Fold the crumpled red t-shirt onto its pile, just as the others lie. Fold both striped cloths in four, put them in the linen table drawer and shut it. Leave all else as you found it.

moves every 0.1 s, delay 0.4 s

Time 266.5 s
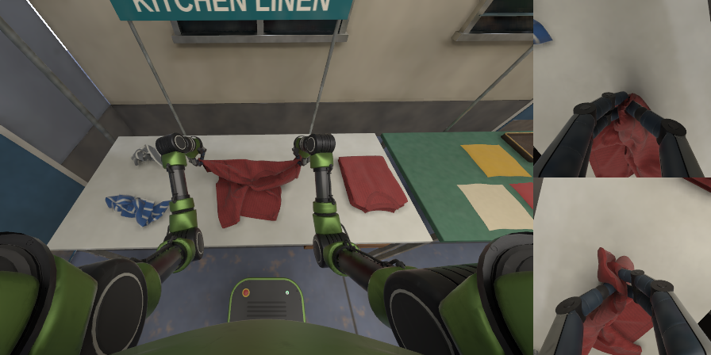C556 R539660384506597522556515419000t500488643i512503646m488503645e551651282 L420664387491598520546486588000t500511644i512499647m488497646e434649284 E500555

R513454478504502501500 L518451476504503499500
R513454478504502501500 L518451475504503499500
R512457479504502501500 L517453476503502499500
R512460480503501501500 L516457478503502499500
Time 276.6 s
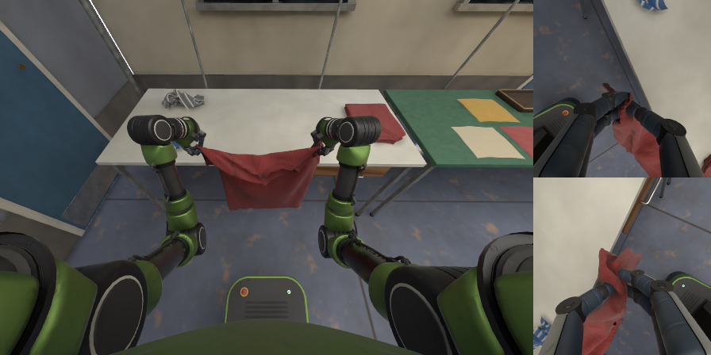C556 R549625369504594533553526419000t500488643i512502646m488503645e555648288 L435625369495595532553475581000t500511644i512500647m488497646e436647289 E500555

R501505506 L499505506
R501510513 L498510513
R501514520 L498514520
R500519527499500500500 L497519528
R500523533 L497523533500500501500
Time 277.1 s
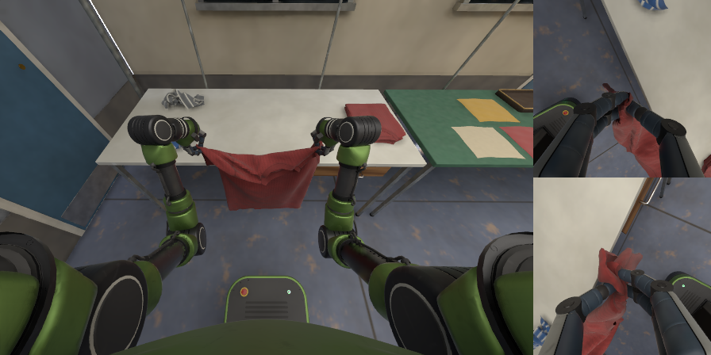C556 R549625369504594533553526419000t500488643i512502646m488503645e555648288 L435625369495595532553475581000t500511644i512500647m488497646e436647289 E500555

R500526536499501499500 L496525536499500501500
R501527537 L496526537
R501526537 L496526537
R501526537 L496527537
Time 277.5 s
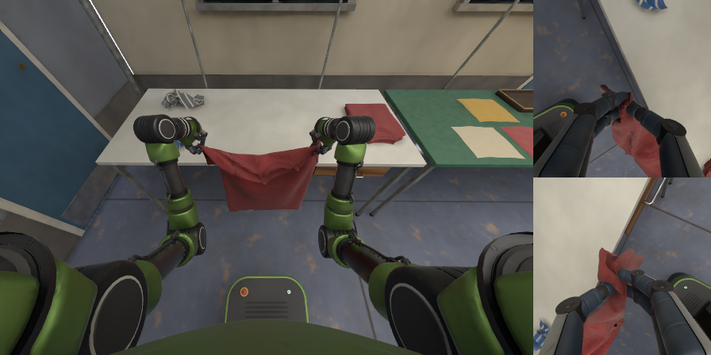C556 R550629375504595532553525419000t500488643i512502646m488503645e555648288 L434629375495595532553475581000t500511644i512500647m488497646e436647289 E500555

R500526536500500500500 L496527537500500501500
R500527536 L496526537
R500526537500500499500 L496526537
R500527537500500499500 L496526537
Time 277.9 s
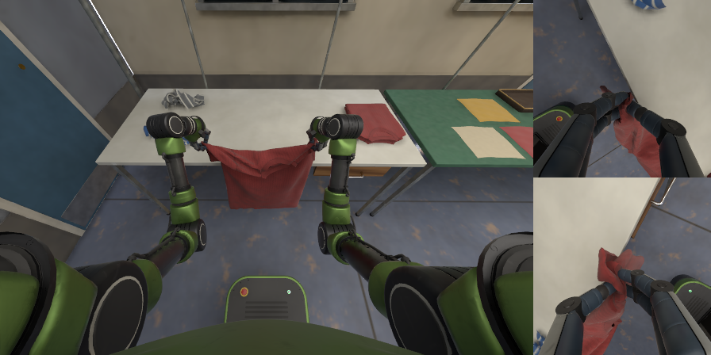C556 R550637386505595531552523418000t500488643i512502646m488503645e555646291 L433637386495595530553477582000t500511644i512500647m488497646e436646291 E500555

R500526537 L496526537500500500500
R501526537500500499500 L496527537
R501526537500501500500 L496526537500500501500
R501526536 L496526537
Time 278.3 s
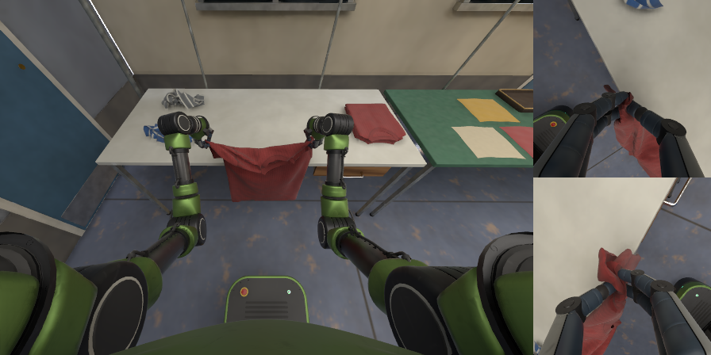C556 R550646398506595530553523418000t500488643i512502646m488503645e555644294 L432646398494595530553478582000t500511644i512500647m488497646e436643295 E500555

R500524534500501500500 L496524534500500501500
R500521529 L497521530
R500516522500500499500 L498516523
R500511515 L498511516
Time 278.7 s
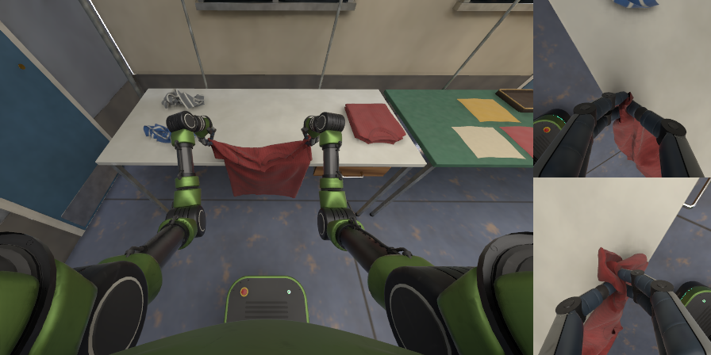C556 R550655410507595529553521418000t500488643i512502646m488503645e555640300 L430655411494596529553479582000t500511644i512500647m488497646e436639301 E500555

R500506509
hold
hold
R501499499
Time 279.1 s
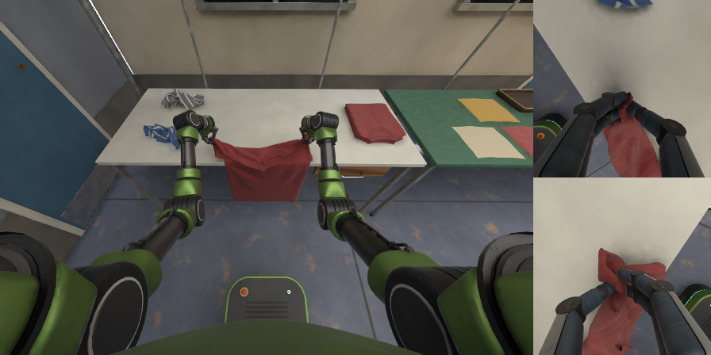C556 R550662420507596528552520417000t500488643i512503646m488503645e555635306 L429662421493596528553480582000t500511644i512500647m488497646e435633307 E500555

hold
hold
hold
R500499499
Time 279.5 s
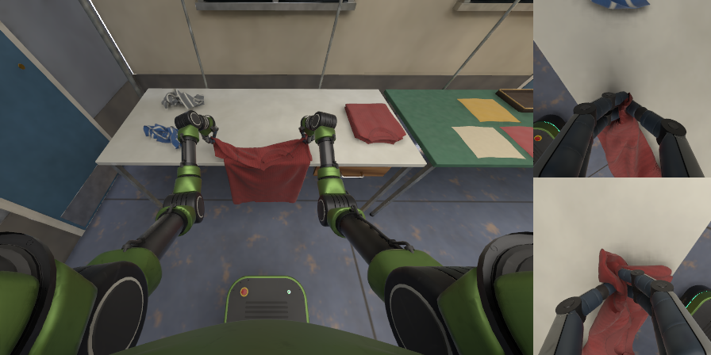C556 R550664423508596528552520417000t500488643i512503646m488503645e555633308 L429664423493596529553479582000t500511644i512500647m488497646e435632309 E500555

hold
B503500500
B507500500
B513500500
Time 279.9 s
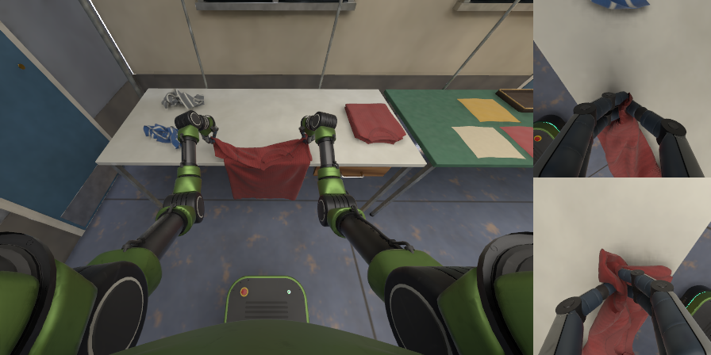C556 R550664423508596528552520417000t500488643i512503646m488503645e555633308 L429664423493596529553479582000t500511644i512500647m488497646e435632309 E500555

B518499500
B523499500
L501500500 B527499499
B532499499
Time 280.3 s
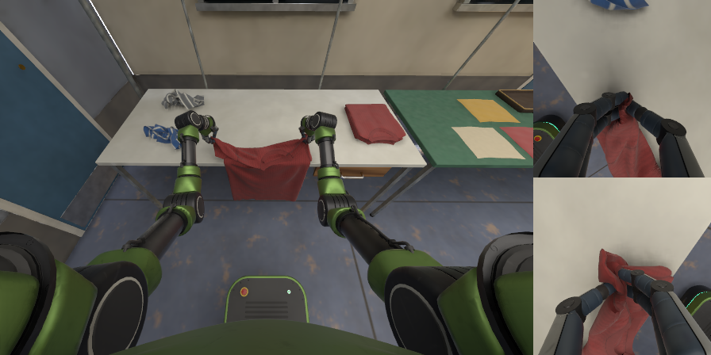C556 R550664423508596529552521417000t500488643i512503646m488503645e555633308 L429663424493595529553479582000t500511644i512500647m488497646e435632309 E500555

B536499500
B540499500
B543499499
B546499499
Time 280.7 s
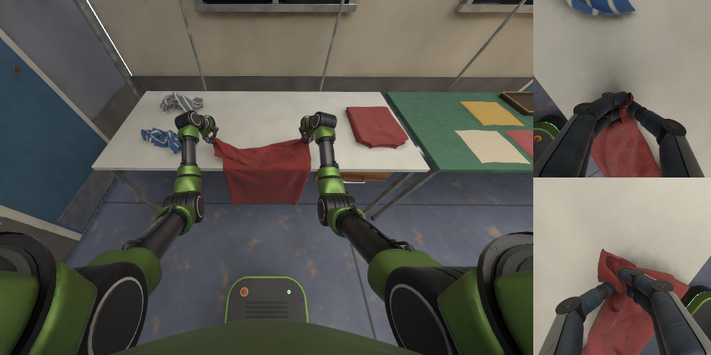C556 R550664423508596528552520417000t500488643i512503646m488503645e555633308 L429664424493596529553479582000t500511644i512500647m488497646e435632309 E500555

B549499500
B552499500
B554499499
B555498499
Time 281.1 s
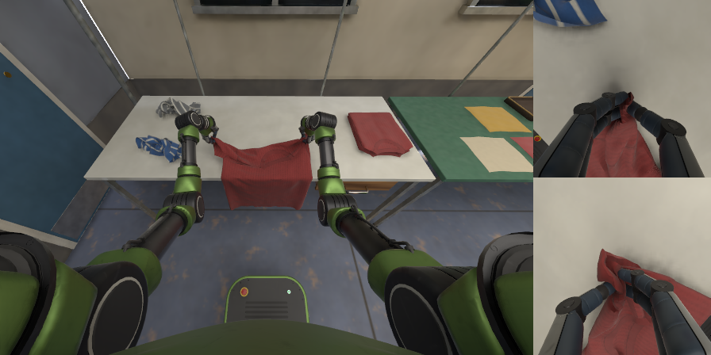C556 R550664423508596528552520417000t500488643i512503646m488503645e555633308 L429664424493596529553479582000t500511644i512500647m488497646e435632309 E500555

B555498499
B556499500
B556499500
B555498499
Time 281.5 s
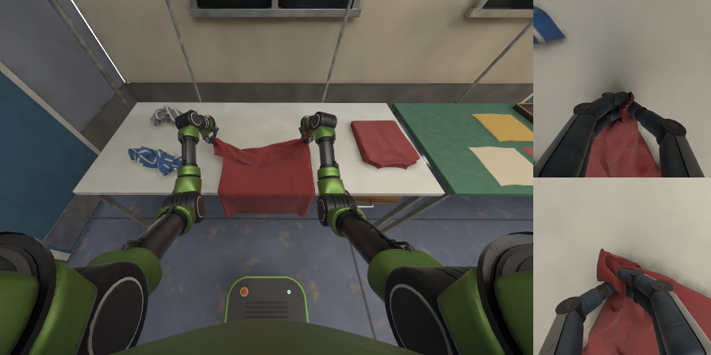C556 R550664423508596528552520417000t500488643i512503646m488503645e555633308 L429664424493596529553479582000t500511644i512500647m488497646e435632309 E500555

B554498499
B553499499
B551499500
B548499500
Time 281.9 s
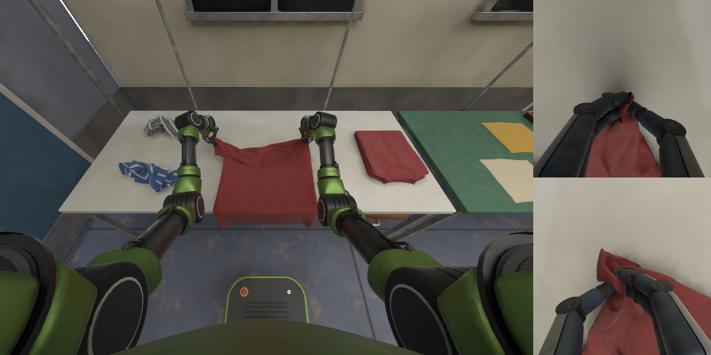C556 R550664423508596528552520417000t500488643i512503646m488503645e555633308 L429664423493596529553479582000t500511644i512500647m488497646e435632309 E500555

B545499500
B542499499
B538499499
B534499499
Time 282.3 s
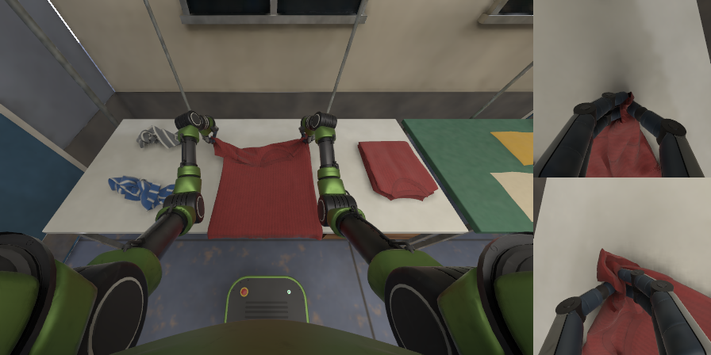C556 R550664423508596528552520417000t500488643i512503646m488503645e555633307 L429664423493596529553479582000t500511644i512500647m488497646e435632308 E500555

B530499500
B525499500
B520499500
B515500500
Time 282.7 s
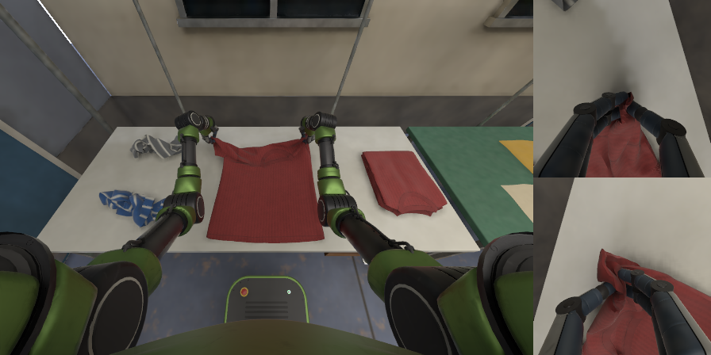C556 R550664422508596528552520417000t500488643i512503646m488503645e555633307 L429664423493596529553479582000t500511644i512500647m488497646e435632308 E500555

B510500500
B505500500
hold
hold
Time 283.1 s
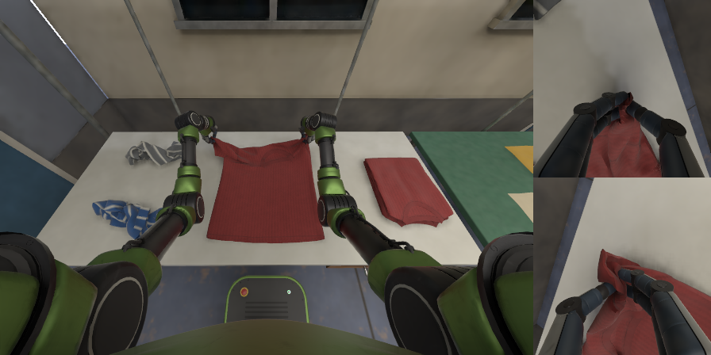C556 R550664422508596528552520417000t500488643i512503646m488503645e555633307 L429664423493596529553479582000t500511644i512500647m488497646e435632308 E500555

hold
hold
hold
R500501500 L499501499
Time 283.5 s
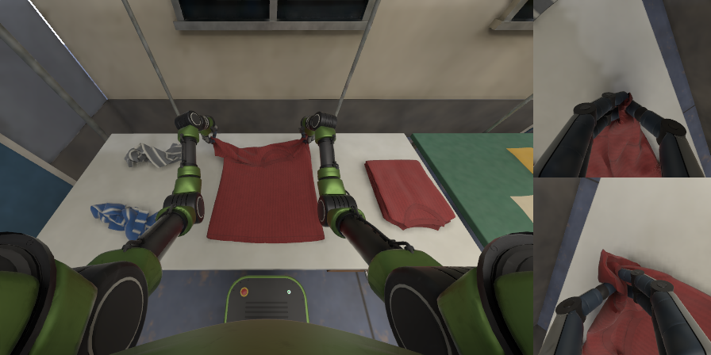C556 R550664422508596528552520417000t500488643i512502646m488503645e555633307 L429664423493596529553479582000t500511644i512500647m488497646e435632308 E500555

R500502500499501500500 L497503499499499500500
R500506501497502500500 L494507499497498500500
R499509502495503501500 L492512499495496499500
R499513504494503501500 L489516500493495499500
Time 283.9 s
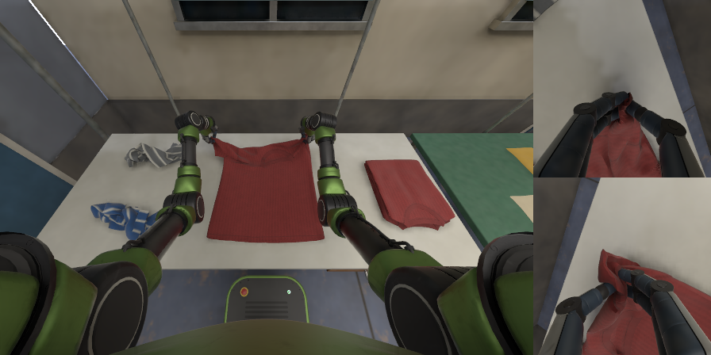C556 R550664423508596528552520417000t500488643i512502646m488503645e555633308 L429664423493596529553479582000t500511644i512500647m488497646e435632309 E500555

R498516505493504501500 L487520500492495499500
R498518505492504501500 L486521500492495499500
R499517505492505501500 L485521499492495499500
R499516504492505501500 L486520499493495500500
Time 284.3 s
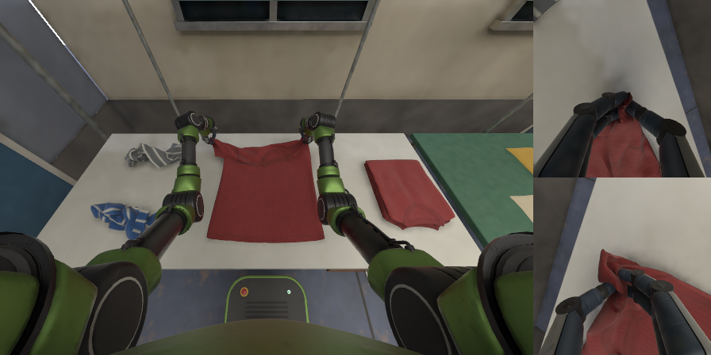C556 R550666423508596526551518416000t500488643i512502646m488503645e555632309 L427666423493596526552481583000t500511644i512500647m488497646e434631310 E500555

R499514504493504501500 L488517499493495500500
R499511503495503501500 L491513499495496500500
R500508501496502501500 L494509499496497500500
L496505499
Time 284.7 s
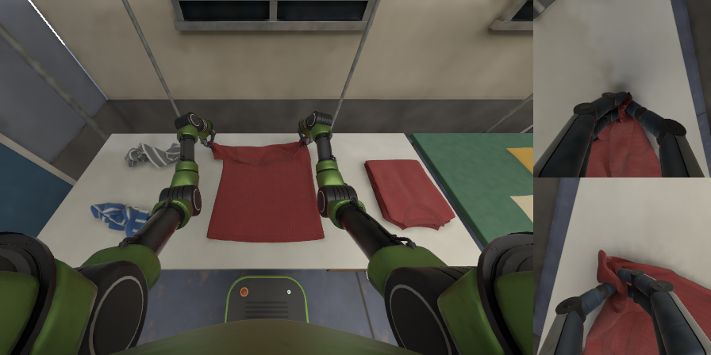C556 R550671425508598517547511413000t500488643i512502646m488503645e554627313 L423673423493598517547488587000t500511644i512500647m488497646e433627313 E500555

hold
hold
hold
R500499499
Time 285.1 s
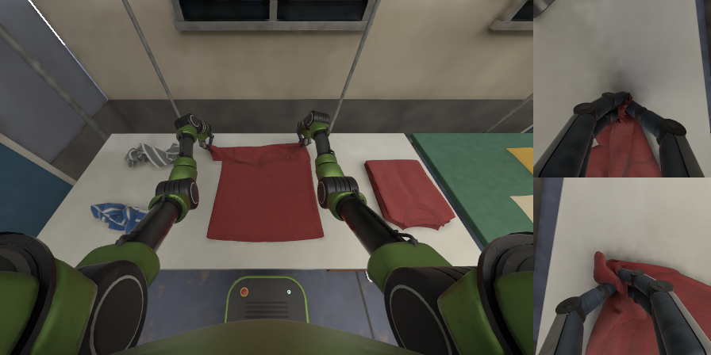C556 R549676426507599510544506410000t500488643i512502646m488503645e554622318 L420678423493599510543494590000t500511644i512500647m488497646e431623316 E500555

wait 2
Rt500526485i500476485m500480488 Lt500471482i500525484m500523486
Rt500515492i500488492m500492494 Lt500482490i500512492m500511493
Rt500493500i500513499m500514500 Lt500506499i500486499m500487500
Rt500477503i500530501m500526502 Lt500523501i500471500m500471501
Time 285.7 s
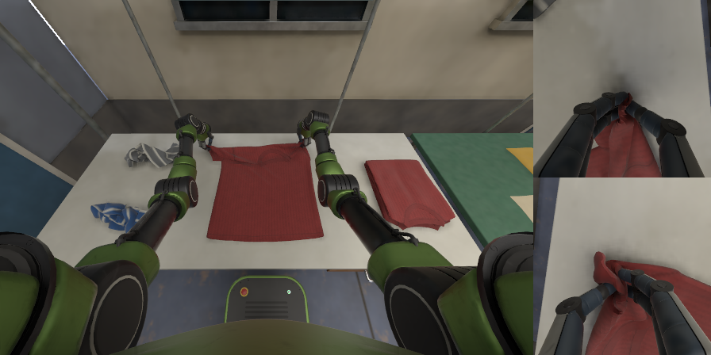C556 R549676426507599509543505410000t500488643i512502646m488503645e554621318 L419679423492599509542495590000t500511644i512500647m488497646e431622317 E500555

Rt500473503i500532500m500531502 Lt500528502i500471500m500468501
Rt500479502i500524500 Li500475500
Rt500492501i500510500m500511500 Lt500508501i500487500m500490500
Rt500499500i500502500m500503500 Lt500501500m500498500
hold
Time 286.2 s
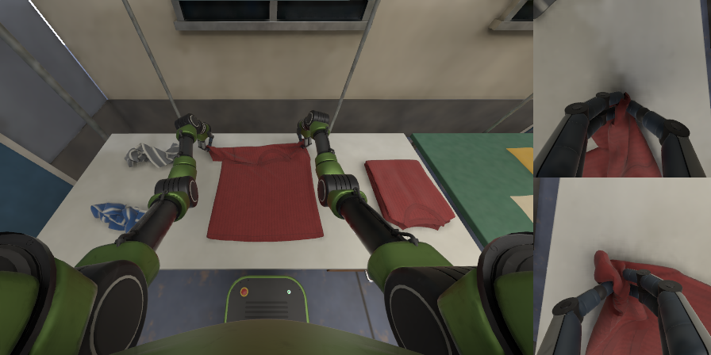C556 R549676426507599509543505410016t500481644i512514646m488515646e554621318 L419679423492599509542495590014t500517644i512488646m488486646e431622317 E500555

hold
hold
hold
L501498498
